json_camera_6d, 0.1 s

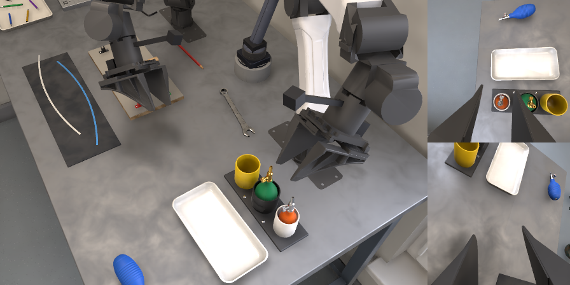R -113 -83 845, 26 95 18, -41 27 -87, 61. L 121 38 649, -44 81 38, -38 -55 74, 42. Camera 747, 0 -63 -77
{"right": {"position": [-0.113, -0.083, 0.845], "rotation": [0.876, -0.150, -0.458, -0.409, 0.272, -0.871], "gripper": 0.061}, "left": {"position": [0.121, 0.038, 0.649], "rotation": [-0.814, -0.177, -0.554, -0.383, -0.553, 0.740], "gripper": 0.042}}

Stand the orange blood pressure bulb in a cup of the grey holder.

{"done": true}
